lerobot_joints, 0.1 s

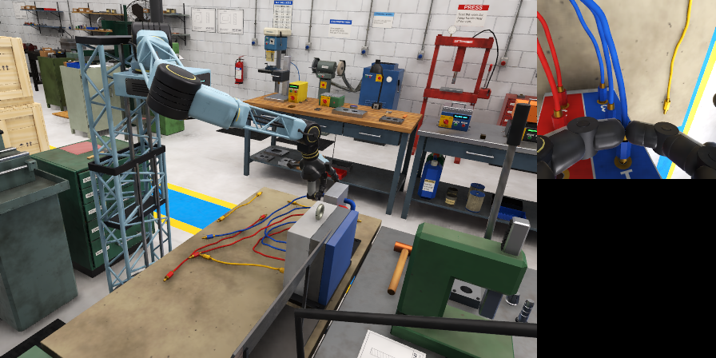R joints 53 99 69 105 -107 50 -23, 729 54 167, 23 30 -93, 12 94 33, 0, tips 0 -14 158, 30 94 177, 0 9 161, -30 95 176. Torso joints 877. Base. Camera 925 -1160 746, -29 87 -40, 94 34 5
{"j1.pos": 52.8, "j2.pos": 98.8, "j3.pos": 68.7, "j4.pos": 105.2, "j5.pos": -106.9, "j6.pos": 50.1, "j7.pos": -23.2, "grip.pos": 0, "thumb_x.pos": 0.0, "thumb_y.pos": -14.0, "thumb_z.pos": 158.4, "index_x.pos": 30.3, "index_y.pos": 94.4, "index_z.pos": 176.6, "middle_x.pos": 0.0, "middle_y.pos": 8.8, "middle_z.pos": 161.0, "ring_x.pos": -30.3, "ring_y.pos": 94.8, "ring_z.pos": 176.1, "t1.pos": 877.1, "forward.pos": 0.0, "left.pos": 0.0, "turn_left.pos": 0.0}

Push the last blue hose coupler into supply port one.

{"j1.pos": 52.3, "j2.pos": 98.5, "j3.pos": 68.9, "j4.pos": 104.3, "j5.pos": -106.2, "j6.pos": 50.2, "j7.pos": -24.6, "grip.pos": 0, "thumb_x.pos": 0.0, "thumb_y.pos": -4.0, "thumb_z.pos": 152.3, "index_x.pos": 30.3, "index_y.pos": 94.0, "index_z.pos": 176.7, "middle_x.pos": 0.0, "middle_y.pos": -7.0, "middle_z.pos": 150.9, "ring_x.pos": -30.3, "ring_y.pos": 94.2, "ring_z.pos": 176.2, "t1.pos": 877.2, "forward.pos": 0.1, "left.pos": 0.0, "turn_left.pos": 0.0}
